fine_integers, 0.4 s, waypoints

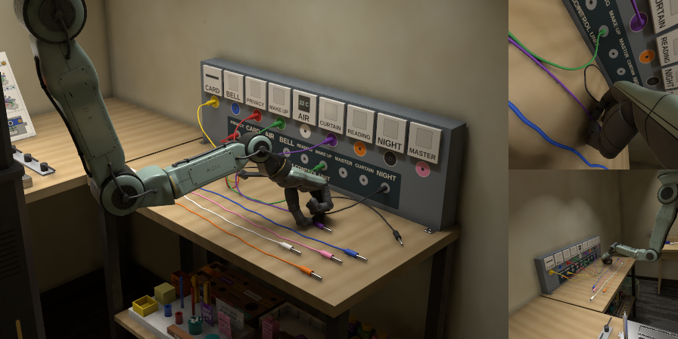R 630 -185 802, -1 -44 -90, 100 -3 1, 0, tips 22 45 129, 25 67 131, 8 52 89, -14 48 80. Camera -502 -1263 1620, 60 70 -39, 76 -66 0
62952,-18458,80236,20059,19369,-4534,0,2185,4517,12887,2461,6681,13060,807,5218,8913,-1372,4803,7950

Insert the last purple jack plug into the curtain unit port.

62799,-18517,80320,20064,19398,-4599,20,2391,5613,12360,2671,5672,12532,813,5228,8271,-1372,4839,7359
